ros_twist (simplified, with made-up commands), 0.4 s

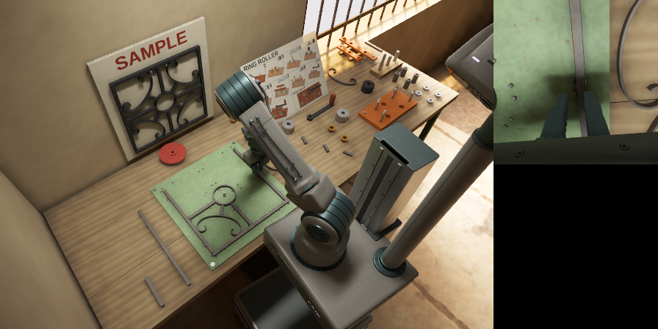R 10 -399 50, 0 0 -100, -99 -13 0, 19. Base. Camera 481 274 1134, -33 -52 -79, -85 52 0

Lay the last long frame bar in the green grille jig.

twist: {linear: {x: 0.205, y: 0.100, z: 0.042}, angular: {x: 0.00, y: 0.00, z: 0.00}}
gripper: {position: 0.044}
cmd_vel: {linear: {x: 0.000, y: 0.000}, angular: {z: 0.000}}
